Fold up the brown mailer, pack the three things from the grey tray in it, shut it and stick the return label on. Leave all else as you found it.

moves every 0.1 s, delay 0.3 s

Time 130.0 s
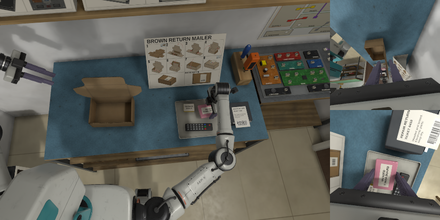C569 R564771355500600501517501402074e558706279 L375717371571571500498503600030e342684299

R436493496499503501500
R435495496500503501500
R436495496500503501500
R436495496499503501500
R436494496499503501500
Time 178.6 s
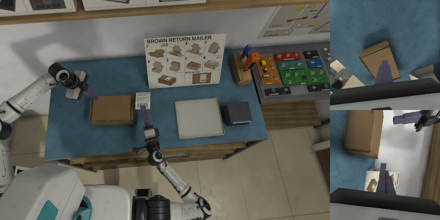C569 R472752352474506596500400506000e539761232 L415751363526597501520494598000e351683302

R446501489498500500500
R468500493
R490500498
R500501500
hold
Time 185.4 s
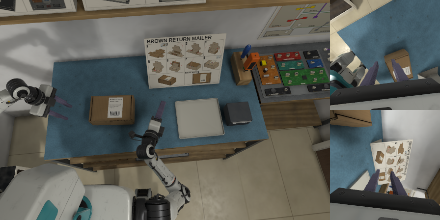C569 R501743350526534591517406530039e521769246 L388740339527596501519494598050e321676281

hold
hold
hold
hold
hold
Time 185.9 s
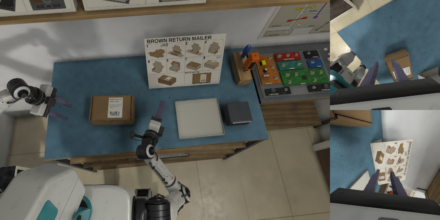C569 R501743350526534591517406530039e521769246 L388740339526596501519494598050e321676281

hold
hold
hold
hold
hold
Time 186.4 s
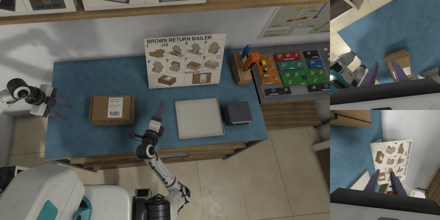C569 R501743350526534591517406530039e521769246 L388740339526596501519494598050e321676281

done
